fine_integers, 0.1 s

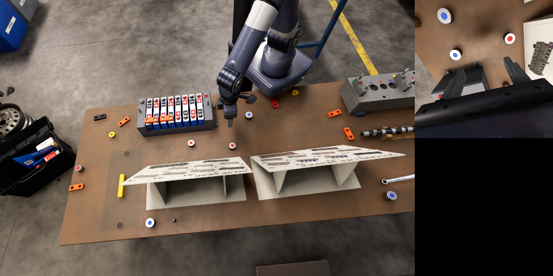R 165 -374 1000, 0 -1 -100, 87 -50 0, 76. Base. Camera 526 -678 1756, -39 21 -90, 58 81 -7
16479,-37427,100011,27173,15658,-58,7614,0,0,0

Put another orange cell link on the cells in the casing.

19874,-33190,99682,27174,15826,-19,7614,-8,9,3
